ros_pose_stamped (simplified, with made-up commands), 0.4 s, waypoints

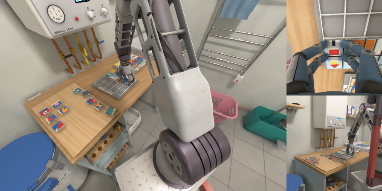R 850 -70 835, 0 -1 -100, 89 45 0, 30, tips 18 -23 146, 18 23 146, -18 23 146, -18 -24 146. Base. Camera 291 148 1345, 56 -35 -75, -53 -85 0
pose: {position: {x: 0.8500, y: -0.0697, z: 0.8351}, orientation: {x: 0.526, y: 0.850, z: -0.004, w: 0.004}}
gripper: {position: 0.0296}
thumb: {thumb_x: 0.0183, thumb_y: -0.0226, thumb_z: 0.1463}
index: {index_x: 0.0184, index_y: 0.0231, index_z: 0.1464}
middle: {middle_x: -0.0184, middle_y: 0.0234, middle_z: 0.1461}
ring: {ring_x: -0.0184, ring_y: -0.0243, ring_z: 0.1465}
base: {forward: 0.0000, left: 0.0000, turn_left: 0.000}

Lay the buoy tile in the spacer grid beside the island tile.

pose: {position: {x: 0.8500, y: -0.0697, z: 0.8403}, orientation: {x: 0.526, y: 0.850, z: -0.004, w: 0.004}}
gripper: {position: 0.0405}
thumb: {thumb_x: 0.0183, thumb_y: -0.0277, thumb_z: 0.1464}
index: {index_x: 0.0184, index_y: 0.0292, index_z: 0.1466}
middle: {middle_x: -0.0184, middle_y: 0.0289, middle_z: 0.1465}
ring: {ring_x: -0.0184, ring_y: -0.0291, ring_z: 0.1466}
base: {forward: 0.0002, left: 0.0000, turn_left: 0.000}
